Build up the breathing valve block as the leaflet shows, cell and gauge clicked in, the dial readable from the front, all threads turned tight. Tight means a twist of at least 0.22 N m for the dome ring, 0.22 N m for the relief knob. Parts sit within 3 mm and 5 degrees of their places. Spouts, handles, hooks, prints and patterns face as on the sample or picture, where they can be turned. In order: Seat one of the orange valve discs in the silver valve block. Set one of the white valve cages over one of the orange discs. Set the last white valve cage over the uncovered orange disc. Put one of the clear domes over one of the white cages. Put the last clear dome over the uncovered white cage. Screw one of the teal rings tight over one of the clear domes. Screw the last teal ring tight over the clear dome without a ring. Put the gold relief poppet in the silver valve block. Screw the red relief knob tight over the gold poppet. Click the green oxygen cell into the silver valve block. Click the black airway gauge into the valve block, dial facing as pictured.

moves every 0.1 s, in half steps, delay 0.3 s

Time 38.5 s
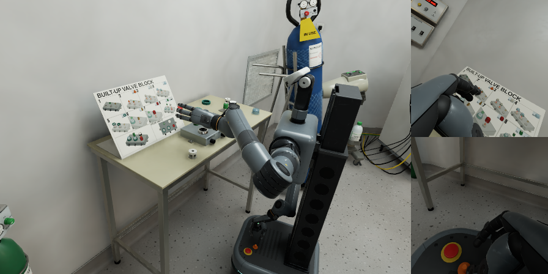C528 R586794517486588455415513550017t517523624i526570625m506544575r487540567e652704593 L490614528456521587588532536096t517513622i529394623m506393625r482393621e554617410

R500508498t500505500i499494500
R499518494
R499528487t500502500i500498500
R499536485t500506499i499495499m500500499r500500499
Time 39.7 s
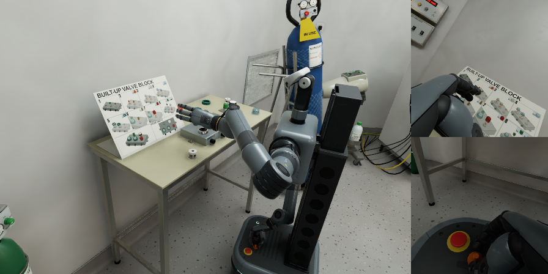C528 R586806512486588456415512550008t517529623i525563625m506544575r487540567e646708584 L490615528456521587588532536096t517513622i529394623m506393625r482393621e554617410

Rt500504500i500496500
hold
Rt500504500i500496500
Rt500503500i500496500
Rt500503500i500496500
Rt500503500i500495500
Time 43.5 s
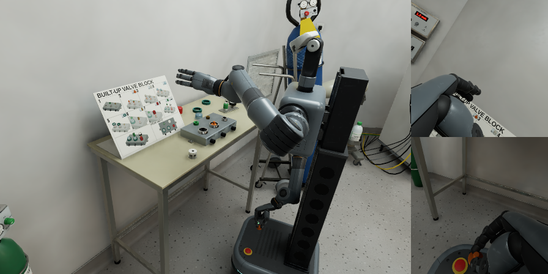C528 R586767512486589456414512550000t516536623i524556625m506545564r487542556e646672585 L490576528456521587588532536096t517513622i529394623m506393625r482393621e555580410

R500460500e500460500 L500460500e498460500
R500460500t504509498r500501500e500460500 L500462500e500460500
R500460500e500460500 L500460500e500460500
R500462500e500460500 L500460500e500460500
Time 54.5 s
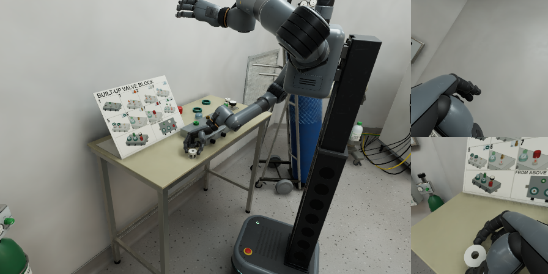C528 R493654508485572432407512534023t517519623i526572625m506543574r487540567e598606583 L490515528456521587588532536096t517513622i529394623m506393625r482393621e554517410

Rt500508499i499492498m500500497r500500497
Rt501512498i499487497
Ri499488497m500500497r500500497
R500488500t501514497i499487496m500500497r500500497
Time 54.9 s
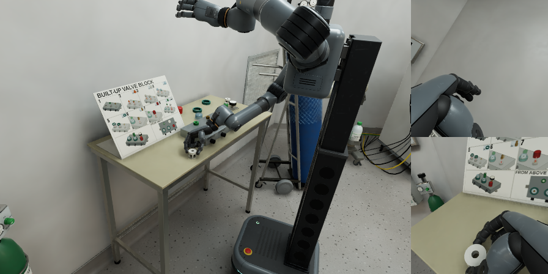C528 R493654508485572432407512534019t517521624i526569625m506543574r487540566e598606583 L490515528456521587588532536096t517513622i529394623m506393625r482393621e554517410

R501472504m500500497r500500497
R504452519499500496500i499487497m500500497r500500497
R508438537498500493500t503513498m500500497r500500497e495490552
R512436561497500489500e501486572
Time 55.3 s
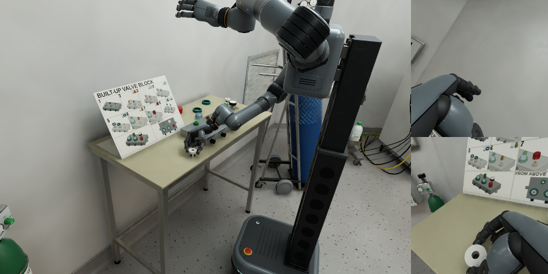C528 R493652508485572432407512534018t516521623i525567625m506544570r487540562e598606583 L490515528456521587588532536096t517513622i529394623m506393625r482393621e554517410

R518444580495500486500m500500497r500501497e507482580
R521452592496500485500
R520460595496498485500
R521468593496498485500t503514497m500501498r500501499
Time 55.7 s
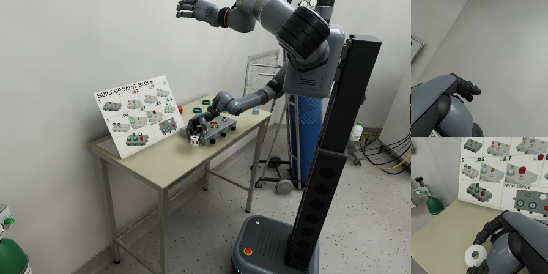C528 R495640518489571431408519534018t516522624i525568625m506544567r487540559e598604594 L490515528456521587588532536096t517513622i529394623m506393625r482393621e554517410

R520476589496500485500
R517492576497500489500
R513508557e520482538
R508516535
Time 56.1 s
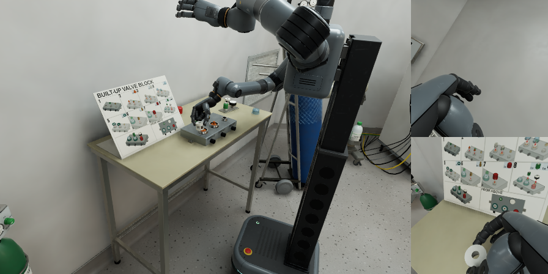C528 R501631541498570428411531533018t516522623i525568625m506544564r487542557e603598614 L490515528456521587588532536096t517513622i529394623m506393625r482393621e554517410

R504518517500500498500
R502512507
hold
hold
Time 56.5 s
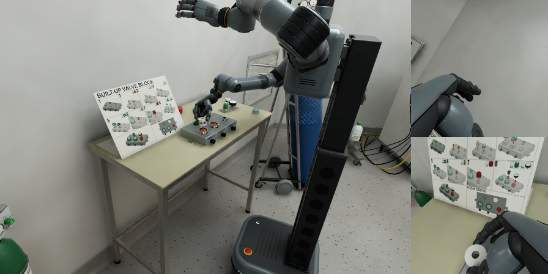C528 R502634550500569428412534532018t516522623i525568625m506545564r487542557e606595619 L490515528456521587588532536096t517513622i529394623m506393625r482393621e554517410

hold
R502506499
R502512499498500500500
R502514499
R502512499
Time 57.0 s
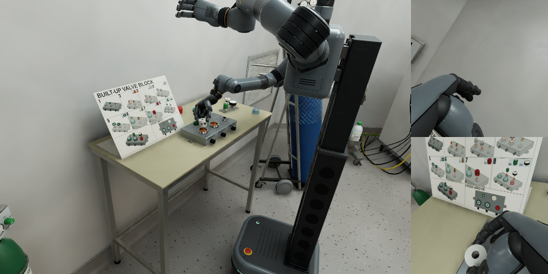C528 R503635550500569428412534533018t516522623i525568625m506545564r487542557e606595619 L490515528456521587588532536096t517513622i529394623m506393625r482393621e554517410

R502510499t504513497r500501500
R500508500
R500508500
R500510500
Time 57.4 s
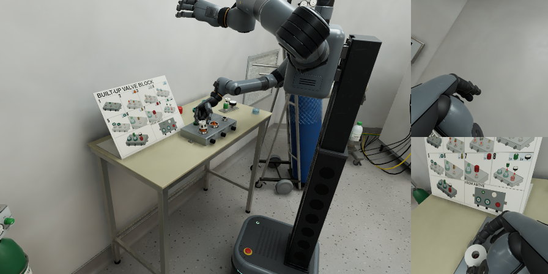C528 R503638549500569427412534532018t516522623i525568625m506545564r487542557e607596618 L490515528456521587588532536096t517513622i529394623m506393625r482393621e554517410

R498506501
R495502503
R495500503
R498502501501500502500
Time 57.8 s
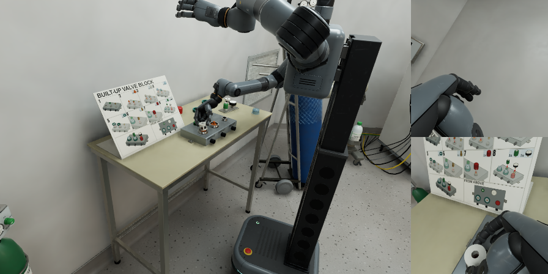C528 R503640549500569427412534532018t518522623i525568625m506545564r486543557e607596618 L490515528456521587588532536096t517513622i529394623m506393625r482393621e554517410

R502504499505500512500
R509508498507500520500
R511510497509500523500
R512510495509500523500
